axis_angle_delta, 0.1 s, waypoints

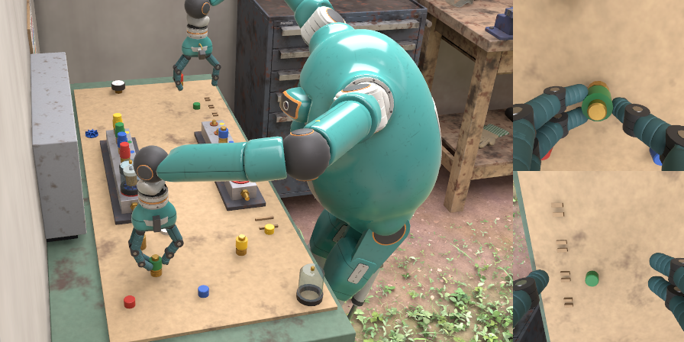R 400 -318 123, 0 1 -100, 98 22 1, 90, tips 0 -54 146, 12 53 147, -12 53 147. L 503 425 51, 0 0 -100, -98 -18 0, 19, tips 0 19 145, 12 -17 147, -12 -16 146. Base. Camera 444 1580 973, -11 -85 -52, -99 10 5

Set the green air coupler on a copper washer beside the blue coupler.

right position: 2.7 -11.5 0.5; rotation: -0.36 -0.12 -0.93 2.8; gripper: 9.0; thumb: 0.0 0.0 0.0; index: 0.0 0.0 0.0; middle: 0.0 0.0 0.0
left position: 0.0 0.1 0.1; rotation: 0.14 0.02 -0.99 0.5; gripper: 0.5; thumb: 0.0 -0.9 -0.3; index: 0.0 0.7 -0.2; middle: 0.0 0.6 -0.2
base: 0.0 0.0 0.0
